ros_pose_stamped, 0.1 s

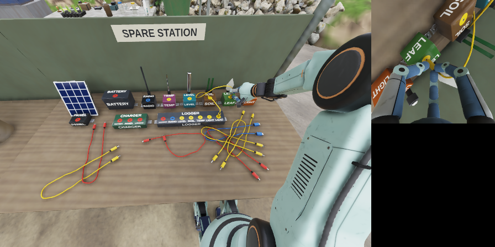R 607 -101 95, 68 30 -67, 62 26 74, 10, tips 0 -18 147, 9 6 144, -7 6 144. Base. Head -3 54. Camera 56 207 582, 58 -3 -81, -5 -100 0
pose: {position: {x: 0.6067, y: -0.1007, z: 0.0950}, orientation: {x: 0.505, y: 0.763, z: 0.339, w: 0.220}}
gripper: {position: 0.0097}
thumb: {thumb_x: 0.0000, thumb_y: -0.0177, thumb_z: 0.1466}
index: {index_x: 0.0090, index_y: 0.0063, index_z: 0.1444}
middle: {middle_x: -0.0075, middle_y: 0.0064, middle_z: 0.1443}
base: {forward: 0.0000, left: 0.0000, turn_left: 0.000}
head: {pan: -0.050, tilt: 0.949}

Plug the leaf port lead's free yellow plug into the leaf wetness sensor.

pose: {position: {x: 0.6039, y: -0.1028, z: 0.0760}, orientation: {x: 0.506, y: 0.763, z: 0.337, w: 0.217}}
gripper: {position: 0.0000}
thumb: {thumb_x: 0.0000, thumb_y: -0.0175, thumb_z: 0.1470}
index: {index_x: -0.0024, index_y: 0.0006, index_z: 0.1385}
middle: {middle_x: 0.0031, middle_y: 0.0006, middle_z: 0.1384}
base: {forward: -0.0001, left: 0.0000, turn_left: 0.000}
head: {pan: -0.052, tilt: 0.947}
